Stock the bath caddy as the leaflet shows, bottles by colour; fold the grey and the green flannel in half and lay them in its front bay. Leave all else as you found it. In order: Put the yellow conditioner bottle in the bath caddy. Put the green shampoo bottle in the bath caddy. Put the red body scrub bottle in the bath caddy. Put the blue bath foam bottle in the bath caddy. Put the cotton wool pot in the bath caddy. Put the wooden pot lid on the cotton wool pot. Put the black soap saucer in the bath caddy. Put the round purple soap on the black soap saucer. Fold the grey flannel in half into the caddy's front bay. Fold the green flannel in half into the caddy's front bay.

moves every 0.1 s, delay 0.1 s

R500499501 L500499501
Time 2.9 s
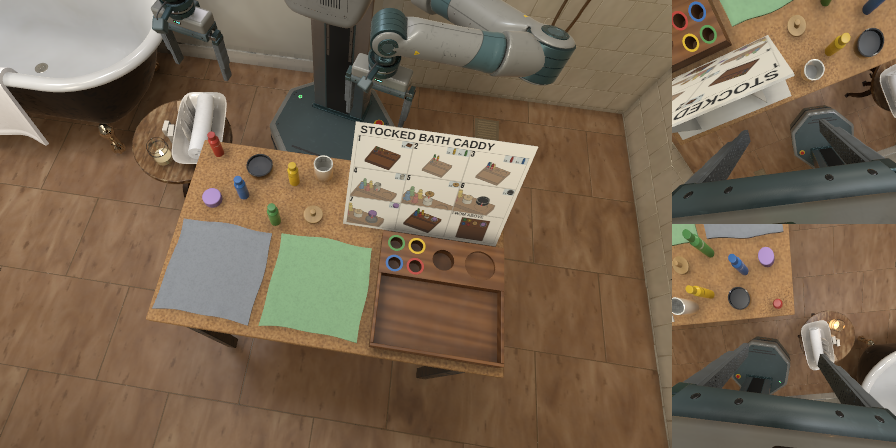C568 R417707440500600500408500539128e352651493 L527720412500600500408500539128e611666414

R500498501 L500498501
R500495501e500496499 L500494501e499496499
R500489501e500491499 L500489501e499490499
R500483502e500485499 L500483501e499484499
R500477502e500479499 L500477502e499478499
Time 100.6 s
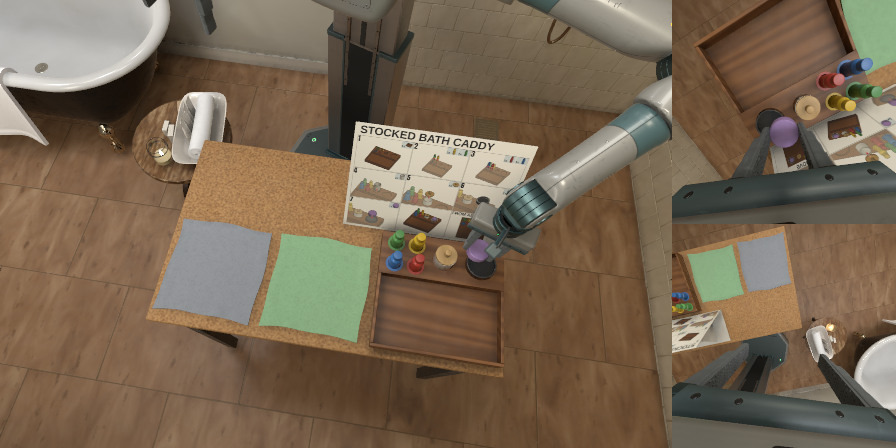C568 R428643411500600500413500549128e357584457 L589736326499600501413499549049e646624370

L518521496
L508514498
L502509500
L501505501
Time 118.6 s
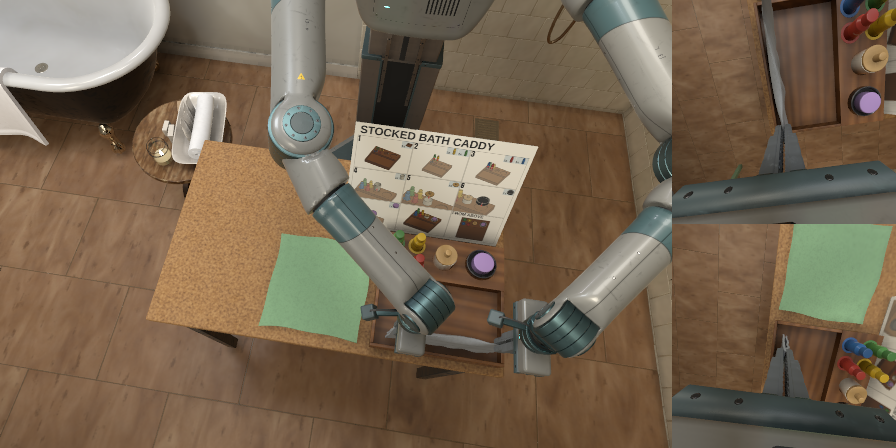C568 R536731281500600501516499599005e485642346 L590731272501600501516499599004e642636333

R504527537 L504527536e515512509
R504528538 L505528537e515511509
R505529537 L505529536
R504530535 L505531535
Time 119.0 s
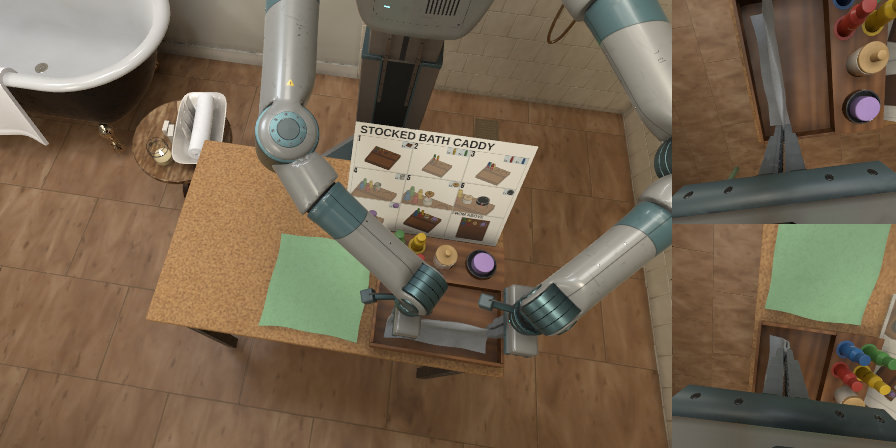C568 R537740290500600500516500599005e479646348 L591741282501600500516500599004e647639336

R504531535 L505531534
R504530533 L504530533
R503529531 L504528531500499500500
R503525526 L503524526
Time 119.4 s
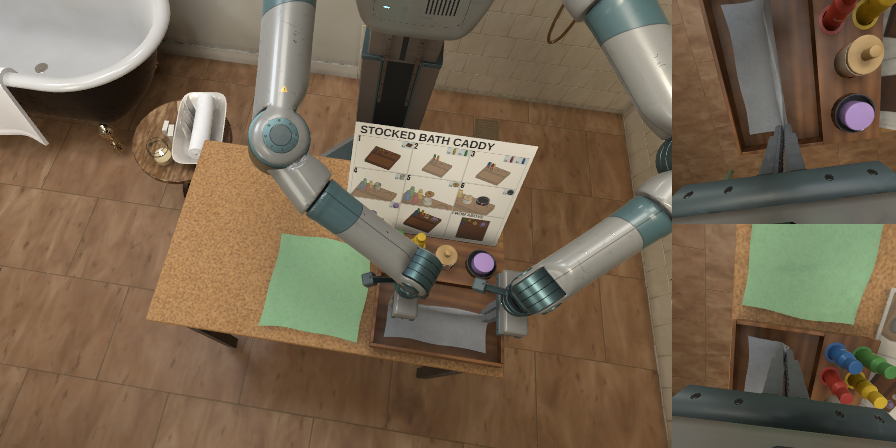C568 R538750301500600500516500599005e475652350 L592751292501600500516500599004e652644339

R502520519 L502520520
R501513512 L501513512
hold
hold
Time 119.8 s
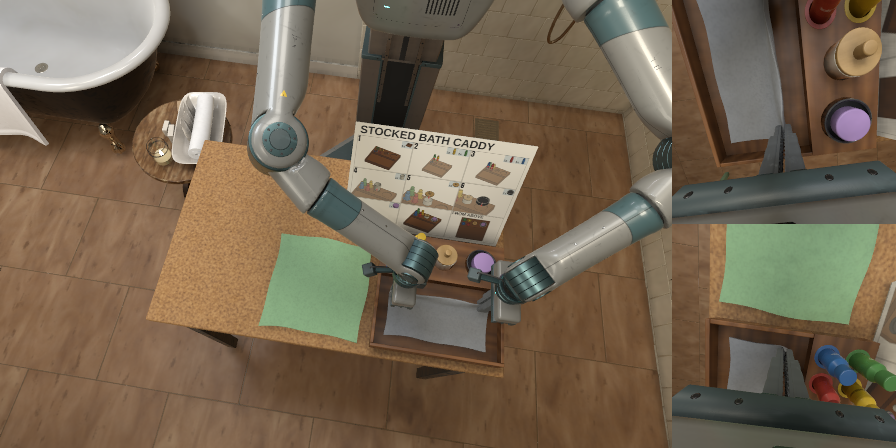C568 R539758307500600500516500599005e474656351 L593758299501600500515500599004e654648341

hold
hold
R499499502
R499499502500500500515 L500499501500500500515
R499498502 L499498501
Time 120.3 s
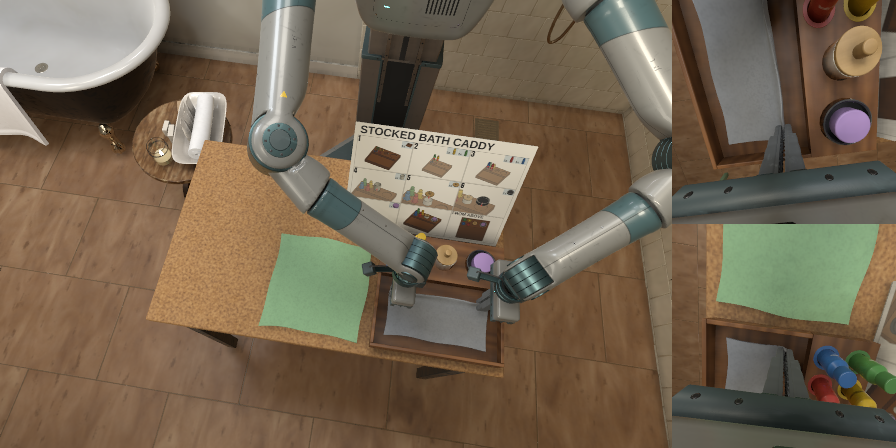C568 R539758308500600500516500599005e474657351 L593758299501600500515500599004e654648342

R500496502 L499496502
R500494506 L500494506
R501491511 L501490510
R501483512 L501483511
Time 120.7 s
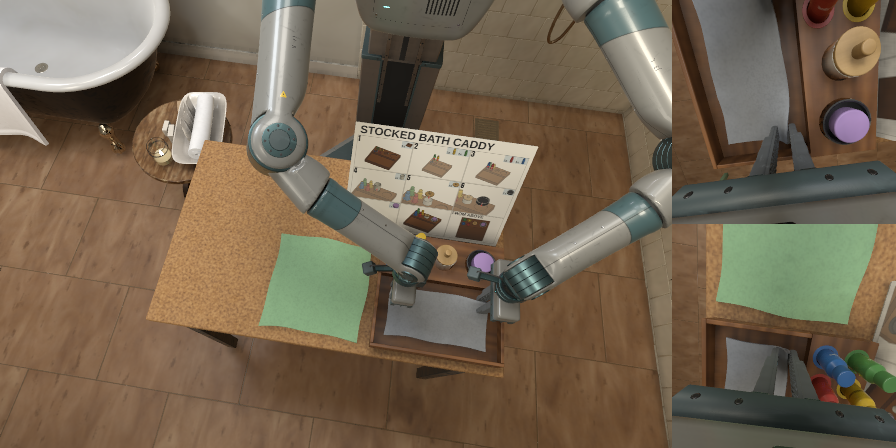C568 R539758308500600500516500599020e474656351 L593758299500600500515500599019e654648342

R500475508 L500475508
R498468497 L498468498e502482496
R495467487 L495466488
R488471484 L487471484
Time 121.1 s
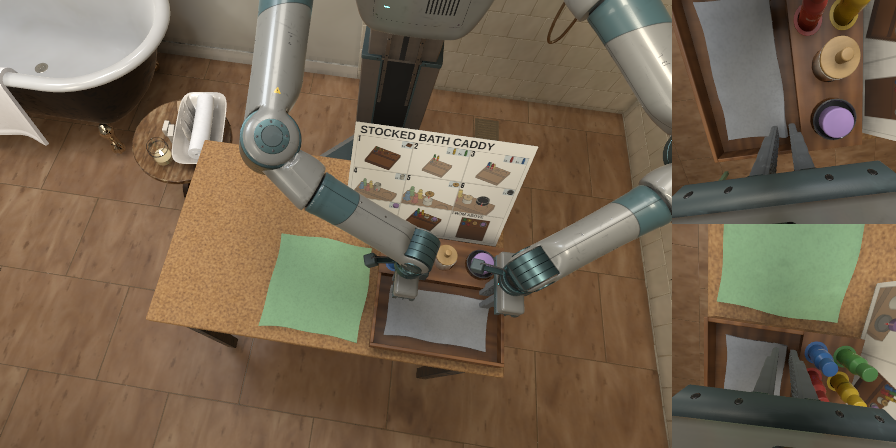C568 R540752310500600500516500599020e471652350 L594752302500600500515500599019e657645343

R478478487500500500506 L477478487500500500506
R462487497 L462486496500501500500
R447492505500501500511 L447492504500501500505
R433496513 L433495510e452505480
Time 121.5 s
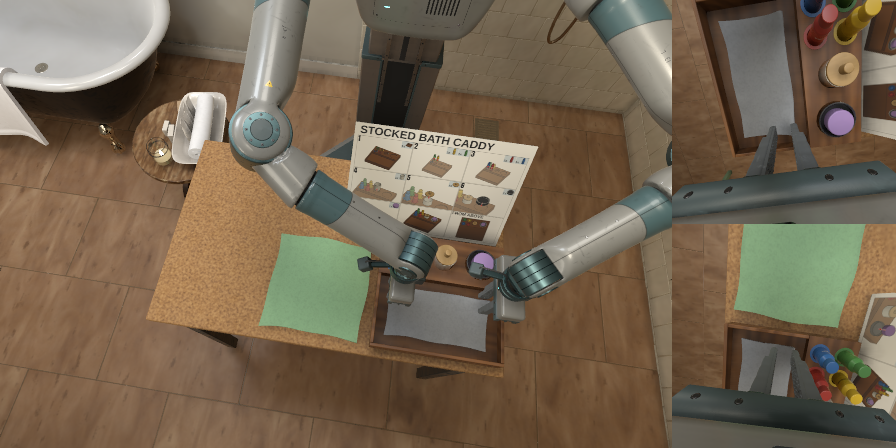C568 R536745306500600500516500599026e467648350 L590745297500600500515500599025e653641339

R424498516500501499505 L423498514500501500506
R419499518 L418498516
R417499519500501500506 L416499517500502500505
R417499519 L416499517e429510485
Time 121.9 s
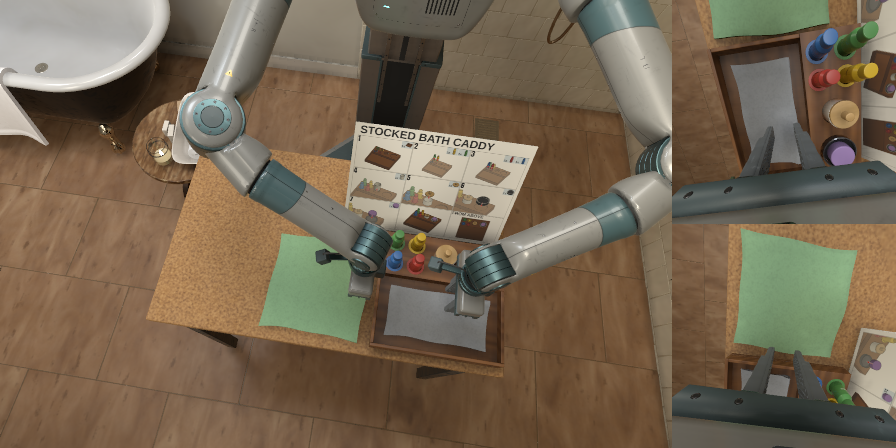C568 R512744310500600500517500599036e446645355 L566744300500600500516500599036e638643333

R418499519501502500505 L417499517500501500505e428510489
R419499519 L418499517499501500500e426508492
R421501519501501500503 L420500517499501500503e427510497
R430507517500501500500 L429507515e434513502
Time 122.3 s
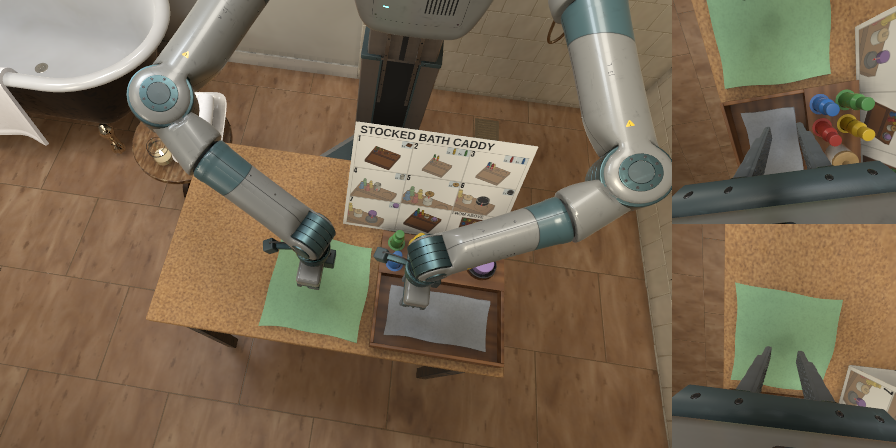C568 R487744315501600500518500598047e426643366 L540744305501600500518499598046e616646329

R442516514 L442516513500501501500e441517505
R460529510 L459528509500501501500
R475537506 L475537505
R488536503 L488536503
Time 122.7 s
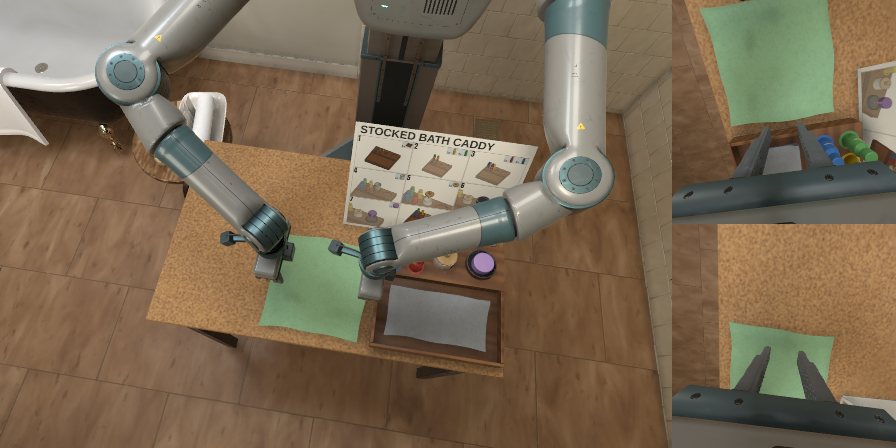C568 R467748319501600500519500598050e414643376 L520748309501600500519499598049e597650330

R495530502 L496530502
R499521501e508511497 L499521501
R500514502 L500514501
R501508501 L500508501
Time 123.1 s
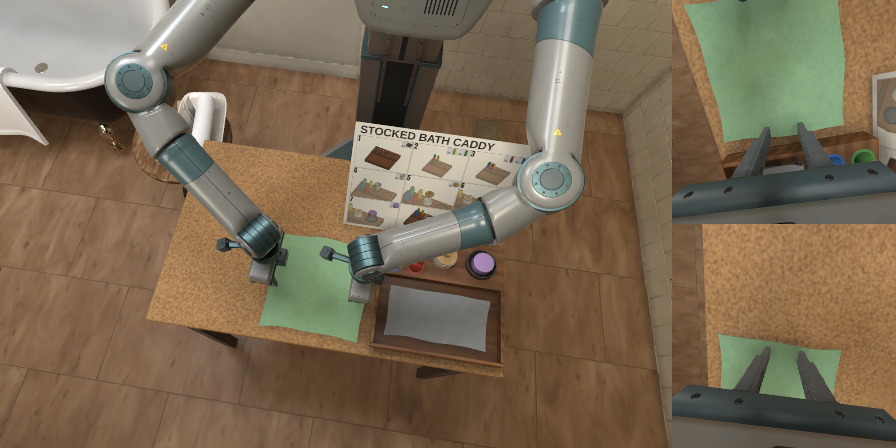C568 R463758320501600500519500598050e415648377 L517757310501600501519499598049e592657333

hold
R501501501 L501501501
hold
hold
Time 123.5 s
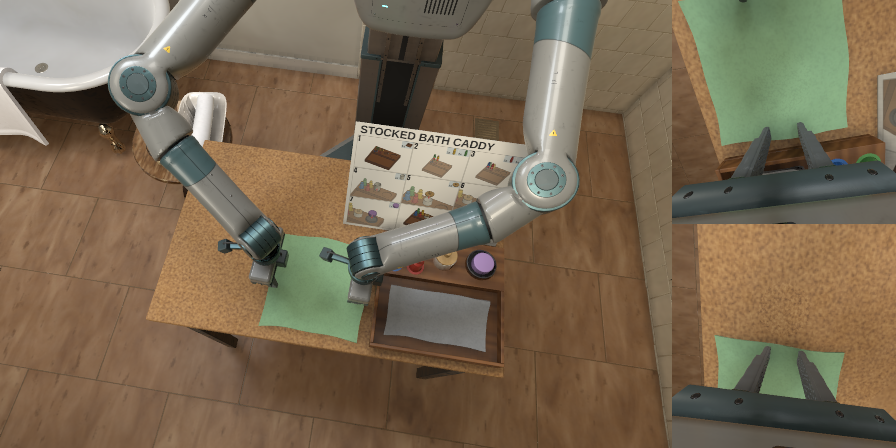C568 R463761320501600500519500598050e416649376 L517760310500600500519500598049e591658333

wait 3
R502499500 L502499500
R503499500 L503499500
hold
hold
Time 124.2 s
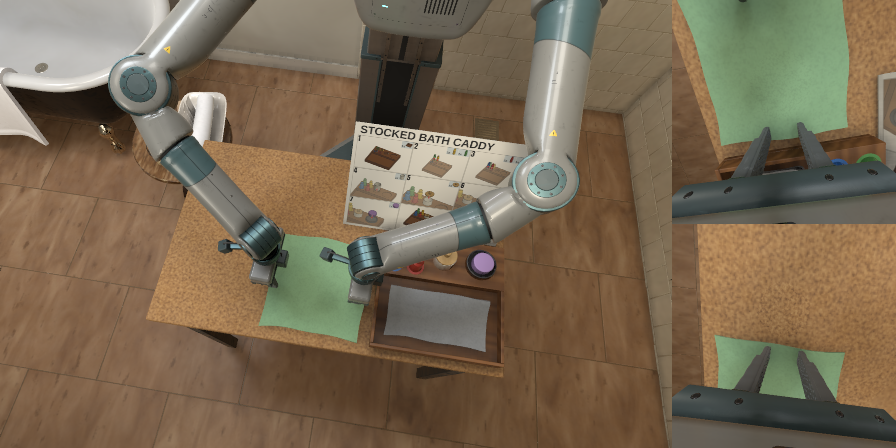C568 R463761320501600500519500598050e416649376 L517761310500600500519500598049e591658333

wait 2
R501500500 L501500501
R500503498 L501503500500499500500
R500507496500499500500 L500507499
R500510497 L500510500
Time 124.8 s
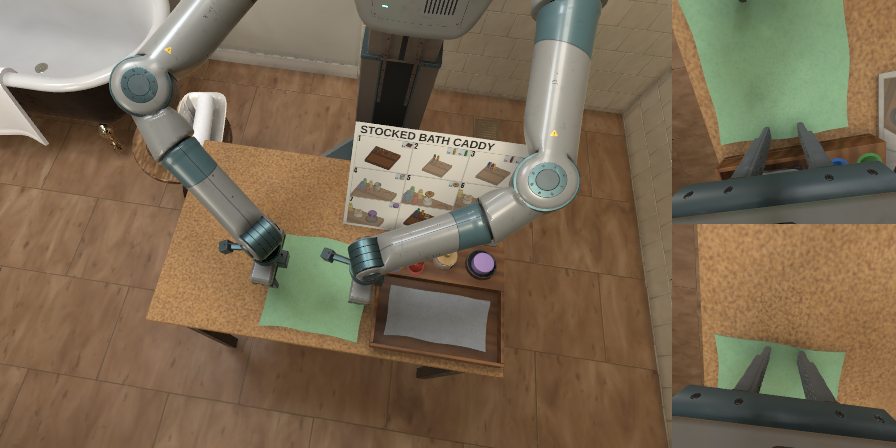C568 R464761320501600500519500598050e416650376 L517761309500600500519500598049e591658333

R501510498 L500511500
R501509500 L501510501
R501507501
R501506501 L501502501
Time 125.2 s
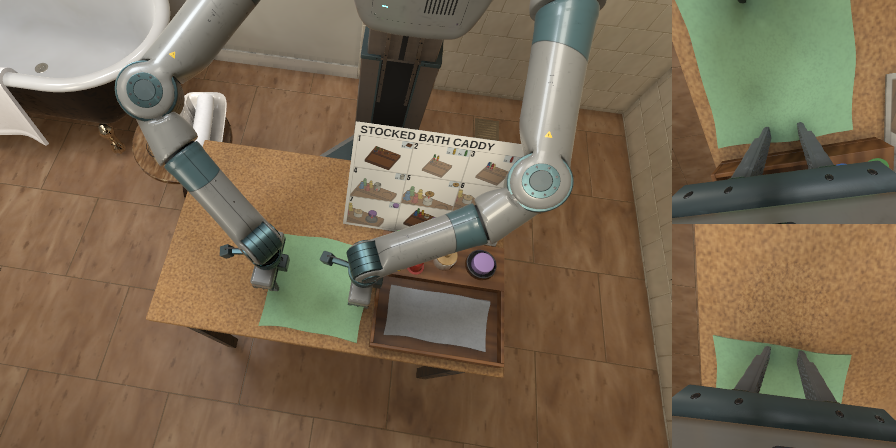C568 R464764319501600500518500598049e418652375 L517764309500600500518499598049e590661335

R501504501 L501501501
R501503501
L501502501
hold
hold
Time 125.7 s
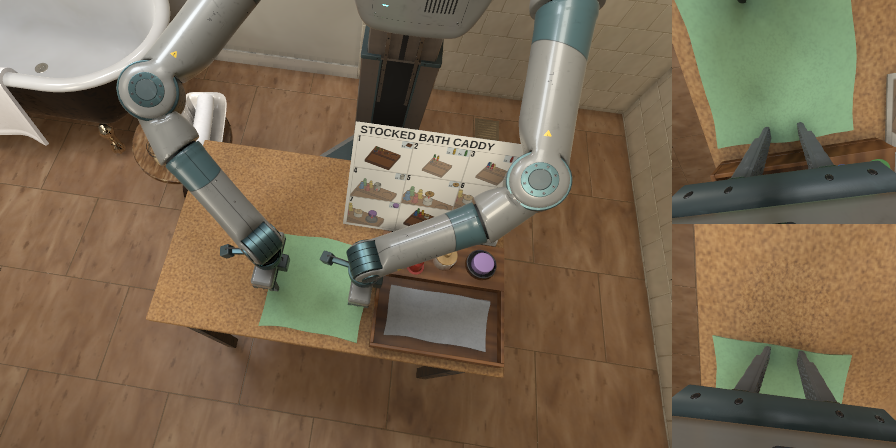C568 R464764319501600500518500598049e418652375 L517764309500600500518500598049e590661335

R501503501500500500490 L501502501500500500490
R501502501
hold
hold
R500502502500500500490 L502501501500500500490
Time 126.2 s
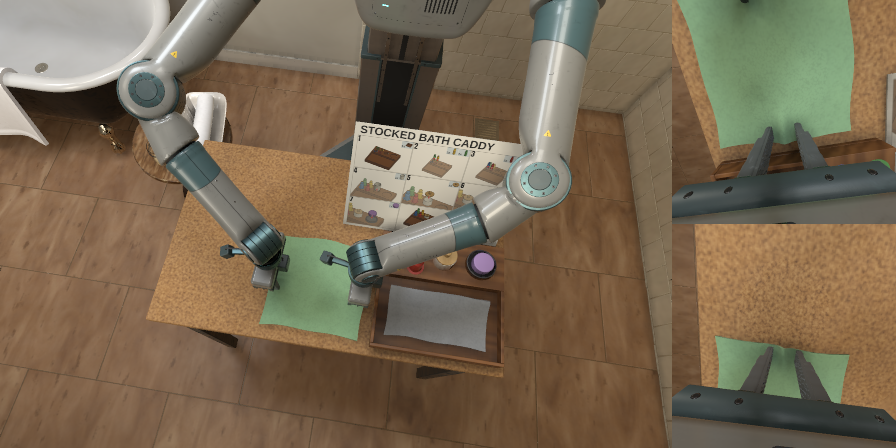C568 R464764319501600500518500598040e418652375 L517764309500600500518500598039e589661335

hold
R500502502
L502502501
R500502502500500501490 L502502501500500500490
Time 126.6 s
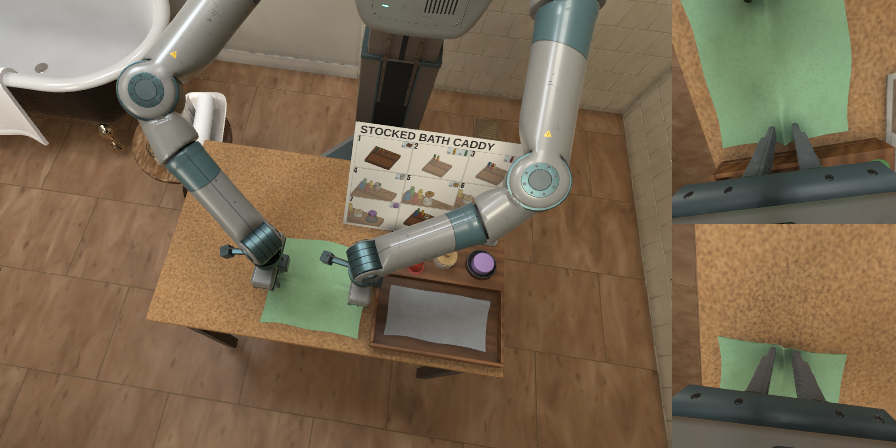C568 R464764318501600500518500598031e418652375 L517764309500600500518500598030e590661335

hold
R500502502500500500497 L502502501500500500497
hold
R500503502500500500490 L502502501500500500491
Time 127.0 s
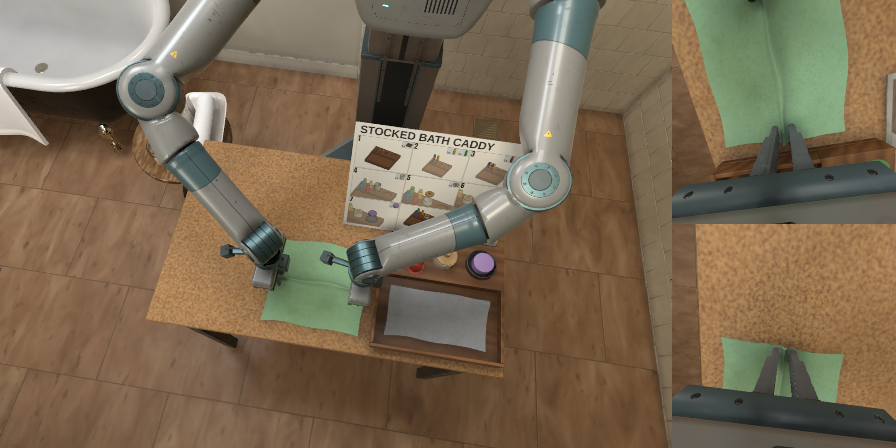C568 R464764318501600500518500598019e418652375 L517764309500600500518500598018e590661335

hold
R500502502
hold
R500502502501500500495 L502502501500500500495
R500503502501500500495 L502502501500500500495
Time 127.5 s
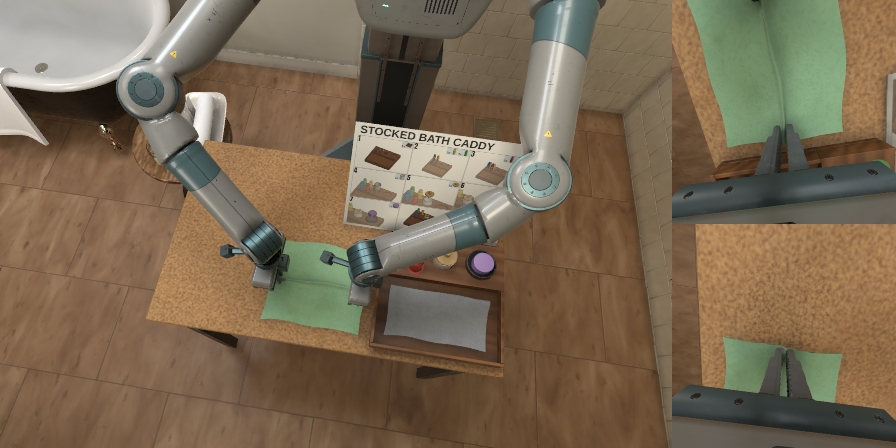C568 R464764318501600499518500598009e418652375 L517764309500600500518500598010e590661335

hold
R500502502
R500502502500500501500
L502502501500500500490
